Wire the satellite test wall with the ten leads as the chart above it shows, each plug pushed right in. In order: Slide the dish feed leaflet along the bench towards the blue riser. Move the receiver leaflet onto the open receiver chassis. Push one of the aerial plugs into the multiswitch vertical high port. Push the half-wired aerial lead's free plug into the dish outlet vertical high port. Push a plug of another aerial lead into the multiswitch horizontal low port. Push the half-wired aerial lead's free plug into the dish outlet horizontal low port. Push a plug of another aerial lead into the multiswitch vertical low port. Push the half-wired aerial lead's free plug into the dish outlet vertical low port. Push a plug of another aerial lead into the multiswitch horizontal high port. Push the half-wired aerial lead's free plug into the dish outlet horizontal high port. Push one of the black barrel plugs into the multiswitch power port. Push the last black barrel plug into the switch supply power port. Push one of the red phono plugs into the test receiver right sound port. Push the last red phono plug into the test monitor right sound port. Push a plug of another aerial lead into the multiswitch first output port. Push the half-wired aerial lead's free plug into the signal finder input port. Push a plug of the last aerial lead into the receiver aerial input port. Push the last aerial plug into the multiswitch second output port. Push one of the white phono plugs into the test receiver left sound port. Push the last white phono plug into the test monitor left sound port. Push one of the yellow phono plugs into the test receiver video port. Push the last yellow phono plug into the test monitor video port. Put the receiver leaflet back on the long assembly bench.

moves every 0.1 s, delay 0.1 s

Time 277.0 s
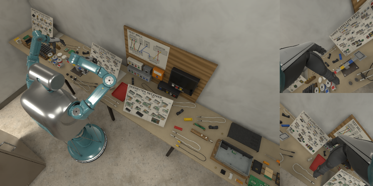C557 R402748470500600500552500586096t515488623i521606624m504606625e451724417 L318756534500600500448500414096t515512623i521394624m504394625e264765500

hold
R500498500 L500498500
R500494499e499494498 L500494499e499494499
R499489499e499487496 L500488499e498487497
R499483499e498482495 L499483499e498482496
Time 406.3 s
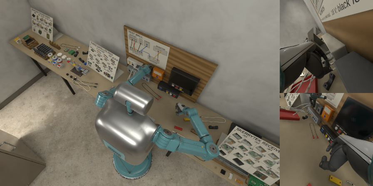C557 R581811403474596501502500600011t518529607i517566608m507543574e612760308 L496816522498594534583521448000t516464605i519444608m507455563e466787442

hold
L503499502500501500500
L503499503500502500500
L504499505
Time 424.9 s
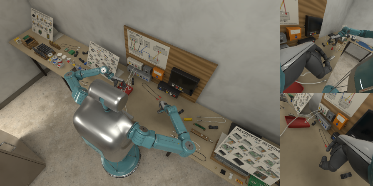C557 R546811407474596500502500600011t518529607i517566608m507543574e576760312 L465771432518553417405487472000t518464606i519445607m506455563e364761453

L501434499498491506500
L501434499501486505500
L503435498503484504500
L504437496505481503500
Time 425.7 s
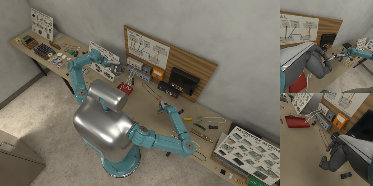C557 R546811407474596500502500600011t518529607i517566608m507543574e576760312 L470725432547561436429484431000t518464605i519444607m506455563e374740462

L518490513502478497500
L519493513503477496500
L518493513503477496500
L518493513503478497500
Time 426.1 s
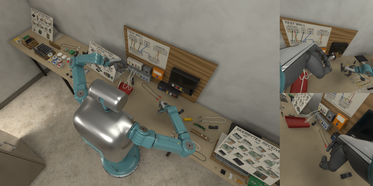C557 R546811407474596500502500600011t518529607i517566608m507543574e576760312 L478721438568561459455489411000t518464605i519444607m506455563e380732464

L519493513503478498500i503516490
L519492512504477498500t502484490i503515490
L519492512504477498500t502483489i503516489
L518493512504478498500
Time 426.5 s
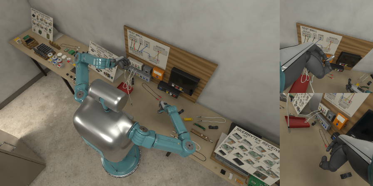C557 R546811407474596500502500600011t518529607i517566608m507543574e576760312 L488717445580559490490496401000t518464605i519444607m506455563e397721466

L516494511504481499500e530478495
L511496508503486499500i503516490e519481494
L507497504502491499500t502487493i502513493m500500499e511486495
L503499502501496500500t501491495i501509495m500499498
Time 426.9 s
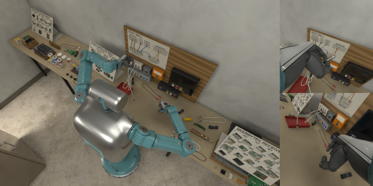C557 R546811407474596500502500600011t518529607i517566608m507543574e576760312 L493715450581558510512500401000t519464606i519444608m506455563e406713464

Lt501493496i501507496m500500499
L500500500
Lm500500501
hold
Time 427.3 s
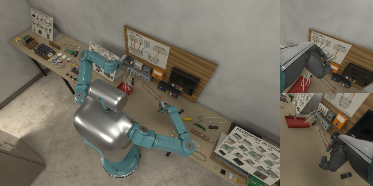C557 R546811407474596501502500600011t518529607i517566608m507543574e576760312 L493715450581558511513500401000t519465606i519444608m506455562e407713464

hold
hold
L501500500
hold
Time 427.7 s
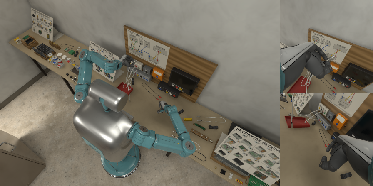C557 R546811407474596501502500600011t518529607i517566608m507543574e576760312 L493715450581558511513500401000t519465606i519444608m506455562e407713464

hold
hold
hold
B505495500
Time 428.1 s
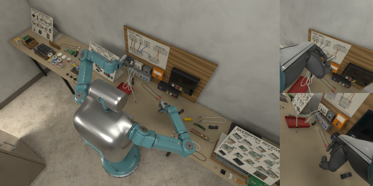C557 R546811407474596500502500600011t518529607i517566608m507543574e576760312 L493715450581558511513500401000t519465606i519444608m506455562e407713464

B515486500
B526477500
B532472500
B531472500
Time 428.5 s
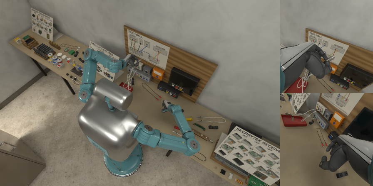C557 R556811410474597501502500600011t518529607i517566608m507543574e584760314 L504715452581558511513500401000t519465606i519444608m506455562e415713466

B522479500
B510491500
hold
hold
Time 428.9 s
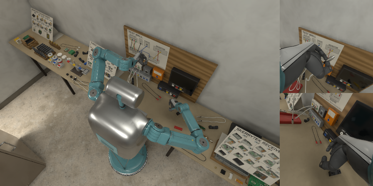C557 R567811412473596500502500600011t518529607i517566608m507543574e597760318 L515715455581558511513500401000t519465606i519444608m506455562e428713469

hold
hold
hold
hold
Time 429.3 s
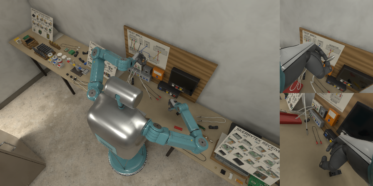C557 R566811412474596500502500600011t518529607i517566608m507543574e597760318 L514715455581558511513500401000t519465606i519444608m506455562e428713469

hold
hold
hold
hold
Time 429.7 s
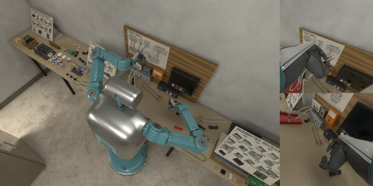C557 R566811412474596500502500600011t518529607i517566608m507543574e597760318 L514715455581558511513500401000t519465606i519444608m506455562e428713469

L500501500
L501509500498500501500
L501519500496500503500
L499532503493500506500
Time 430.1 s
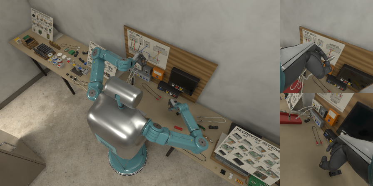C557 R566811412474596501502500600011t518529607i517566608m507543574e597760318 L514719455580560509513498401000t519465606i519444608m506455562e428714470

L495543507491500509500
L488549512488498511500
L481550517487497511500e479525506
L475548522488498510500t501491496i502508495e467524503
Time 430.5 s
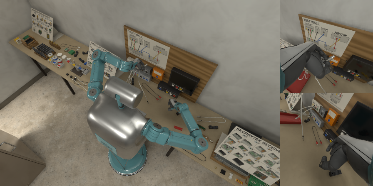C557 R566811412474596501502500600011t518529607i517566608m507543574e597760318 L511736459571570501516486402000t519465606i519444608m506455562e426722472

L471544525491499508500
L468540528493501507500t501489495i501510494
L466536530496503505500t501487493i500512492
L464535531497503504500t502486492i502514491
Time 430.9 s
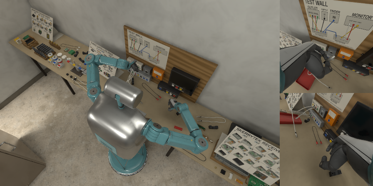C557 R566811412474596501502500600011t518529607i517566608m507543574e597760318 L498755469563577492518475405000t518465606i519444608m506455562e409733472

L463535531498503504500t502484491i503515490
L464535530500500504500t502482489i502517488
L465537529503496503500
L466539527506490503500
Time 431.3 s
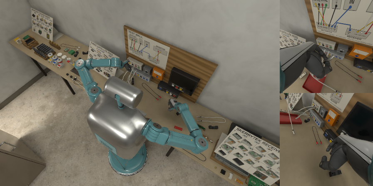C557 R566811412474596501502500600011t518529607i517566608m507543574e597760318 L482771482559580489518475405000t519464606i519444608m506455562e388741464

L467541525509485504500t502485491i503515490
L468542524512482505500t502483489i503517488
L469543525512481505500
L470544524511481505500e502510500
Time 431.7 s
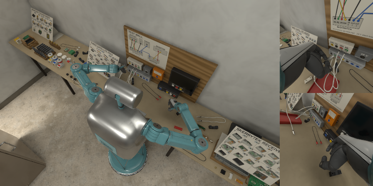C557 R566811412474596501502500600011t518529607i517566608m507543574e597760318 L467789494553584513539490409000t519464605i519445607m506454562e379746458

L472546524508482505500t502483490e507512503
L481549523502485504500
L488555521494489502500
L495559520487493499500
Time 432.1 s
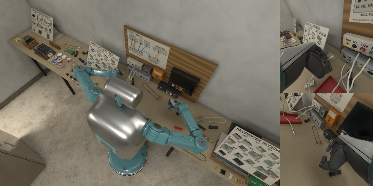C557 R566811412474596501502500600011t518529607i517566608m507543574e597760318 L457810505542585530560498420000t519464606i519444608m506454562e381751459

L501559520483494497500
L507553522484493496500
L512545524488490496500e532517512
L516533527493486497500
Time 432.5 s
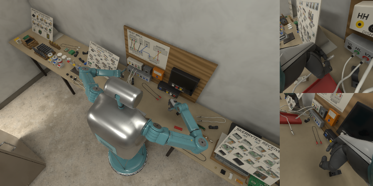C557 R566811412474596500502500600011t518529607i517566608m507543574e597760318 L458837515544589514569477431000t519464606i519444608m506454562e393761463

L519522528497484498500
L516514521499487499500
L512507514500491500500
L506503507
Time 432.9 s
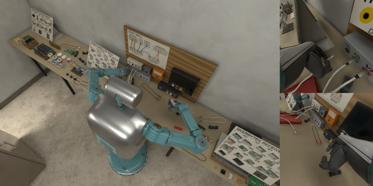C557 R566811412474596500502500600011t518529607i517566608m507543574e597760318 L464844524543588519579474445000t519464606i519444608m506454562e405766466

L503500502t501485491i503515490
L501499500501500500500t501489494i502512493
Lt500493496i501508495m500500499
L500500500t500493497
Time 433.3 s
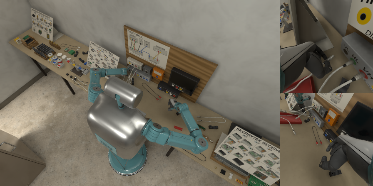C557 R566811412474596501502500600011t518529607i517566608m507543574e597760318 L465844525542588521581475446000t519464606i519444608m506454562e408767467

hold
Lm500500501
hold
L499500501
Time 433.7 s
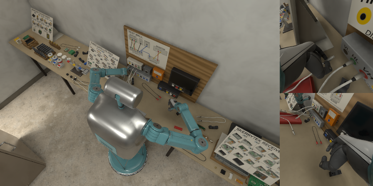C557 R566811412474596501502500600011t518529607i517566608m507543574e597760318 L465844525542588521581475446000t518465606i519445608m506455562e408767467

hold
hold
hold
hold
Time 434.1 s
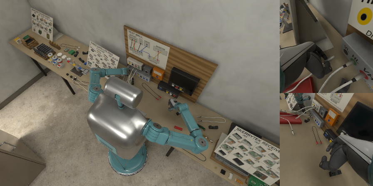C557 R566811412474596500502500600011t518529607i517566608m507543574e597760318 L464844526542588521581475446000t518465606i519445608m506455562e408767467

hold
hold
hold
L503500504499501500500
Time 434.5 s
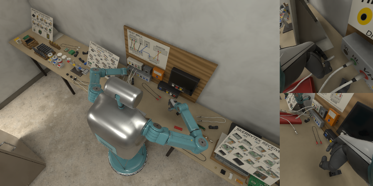C557 R566811412474596500502500600011t518529607i517566608m507543574e597760318 L464844526542588521581475446000t518465606i519445608m506455562e408767467

L506501508498502501500
L508502512497503502500
L509502514497503502500
L508502513497503501500
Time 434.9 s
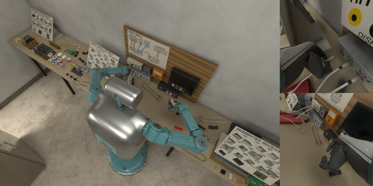C557 R566811412474596500502500600011t518529607i517566608m507543574e597760318 L467845529541590517579474445000t518465606i519445608m506454562e412768467

L506502510498502501500
L504501506499501501500
hold
hold
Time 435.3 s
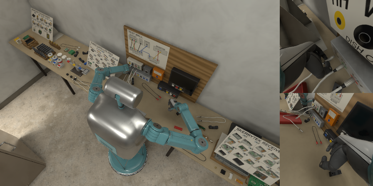C557 R566811412474596500502500600011t518529607i517566608m507543574e597760318 L469845533540591513578474444000t518465606i519445608m506455562e418768468

hold
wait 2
L500500501
L501500503
L502500503
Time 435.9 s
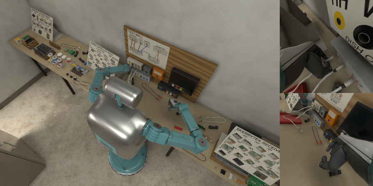C557 R566811412474596501502500600011t518529607i517566608m507543574e597760318 L469845533540591513578474444000t518465606i519445608m506454562e419768468

L502500503
L502500504
L503500505
L503498504501501500500
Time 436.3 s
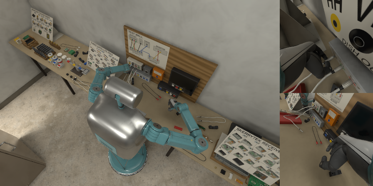C557 R566811412474596500502500600011t518529607i517566608m507543574e597760318 L470845534540591513578474443000t518465606i519445608m506455562e420769468

L504495503t501491495
L503495503t501489495i502510494
Lt502488493i503512492
Lt503486492i503514491
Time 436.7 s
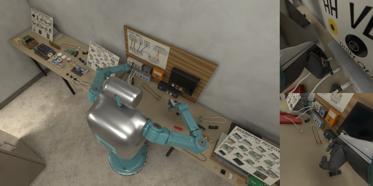C557 R566811412474596501502500600011t518529607i517566608m507543574e597760318 L470844535540591513578474443000t517464606i519444608m506454562e421768468

Lt503484491i503516489
Lt503483490i504517488
hold
hold
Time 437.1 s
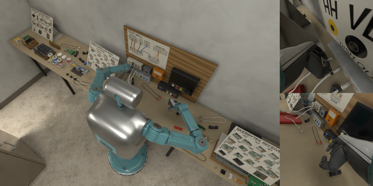C557 R566811412474596501502500600011t518529607i517566608m507543574e597760318 L470844535540591513578474443000t517464606i519444608m506454562e421768468

hold
hold
L505498502501498499500
L506498502502497499500
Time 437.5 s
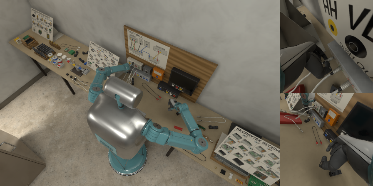C557 R566811412474596501502500600011t518529607i517566608m507543574e597760318 L470844535540591514579474444000t517464605i519444608m506454562e421769468

L507498503502498499500
L508497505501499499500
L508497506
L508496506
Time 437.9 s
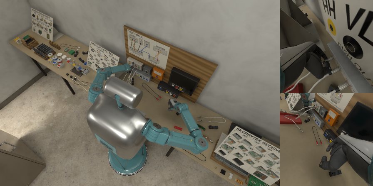C557 R566811412474596501502500600011t518529607i517566608m507543574e597760318 L471845536539590516580475446000t516464605i519444608m506454562e423769468

L508495505
hold
L506497503
hold
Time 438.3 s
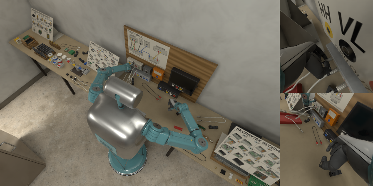C557 R566811412474596501502500600011t518529607i517566608m507543574e597760318 L472844537540590516580475446000t516464605i519444608m506454562e424769468

L506498503
hold
hold
hold
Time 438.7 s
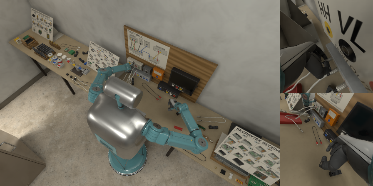C557 R566811412474596501502500600011t518529607i517566608m507543574e597760318 L472844537540590516580475446000t516464605i519444608m506454562e424769468

hold
L506497504
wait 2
L505497504
L503498502t505483491e501495502
L502498500t504487494i503514491e498495502
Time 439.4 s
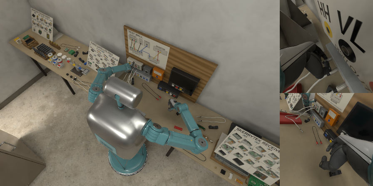C557 R566811412474596501502500600011t518529607i517566608m507543574e597760318 L472844537540590516580474446000t516464605i519444608m506454562e424769468

L500498499t501495498i501505497
L499499498t500501500i500499500
L499498498
L499498498t499502500i500498500
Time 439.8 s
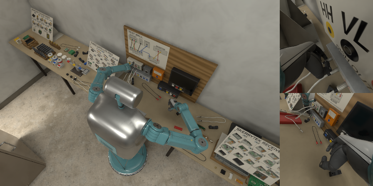C557 R566811412474596500502500600011t518529607i517566608m507543574e597760318 L472844536540590517580474445001t517465606i518442609m506454562e422768469

L496495496t500503500i500498499
L493491493500501500500t499506501i499493499m500501502
L487485486500502500500t500505500m500502506
L481481479500504500500t501503500m500502507
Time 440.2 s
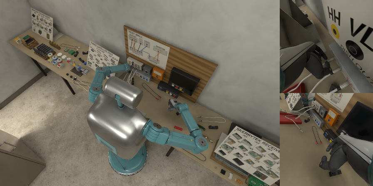C557 R566811412474596501502500600011t518529607i517566608m507543574e597760318 L470842535540590516579474445006t516468606i518439608m506455563e419767469

L476479470500507500500t501501500m500501507
L475478462499510500500m500500506
L482476459500514501500
L493473459500518502500
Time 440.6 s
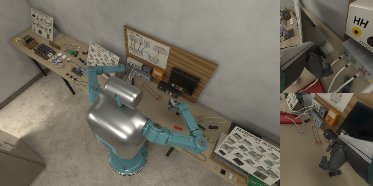C557 R566811412474596501502500600011t518529607i517566608m507543574e597760318 L461833522542590513574475437010t517471606i517435608m506457571e399761466

L510472458501523504500m500500501e479483494
L525472458503528505500e494486500
L535480456504532506500m500500501
L540491454505534506500
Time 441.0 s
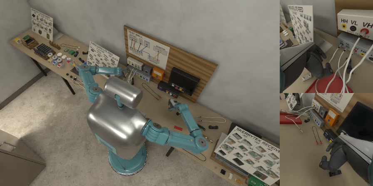C557 R566811412474596500502500600011t518529607i517566608m507543574e597760318 L466820502538592501546482413010t517471606i517434608m506457574e390754464

L542504454506534505500
L541516455506533503500
L538527457506531502500e523518505
L534535461506528501500e525520503
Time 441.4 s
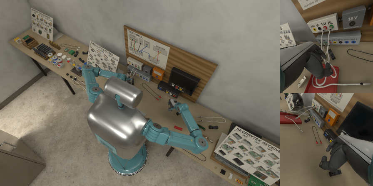C557 R566811412474596500502500600011t518529607i517566608m507543574e597760318 L483824482530595493499492400010t517471606i517434608m506457574e399760467

L528539468505522501500
L521538476504517500500
L512530486502510500500
L505520494501505500500
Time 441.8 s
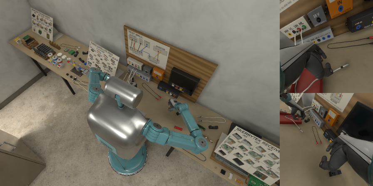C557 R566811412474596500502500600011t518529607i517566608m507543574e597760318 L494840469525596491469499405010t517471606i517434608m506457574e407769466

L502510498
hold
hold
hold
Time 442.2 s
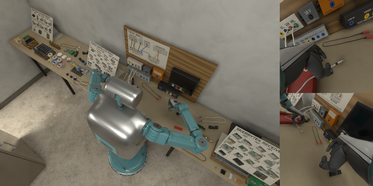C557 R566811412474596501502500600011t518529607i517566608m507543574e597760318 L495844468525596491466500406010t517471606i517434608m506457574e408771465

L505504499500498501500
L510510496501496502500
L515516493502493504500e529514498
L517519492502492505500
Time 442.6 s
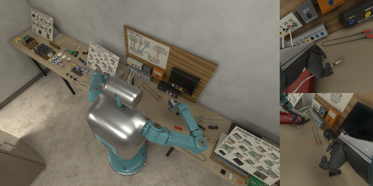C557 R566811412474596500502500600011t518529607i517566608m507543574e597760318 L498848467523597493472500404010t517471606i517434608m506457574e415774465

L512518494501495504500
L505515497501497502500t500498500i500503500
L502512499t501495500i501505500
L501510500500500500500
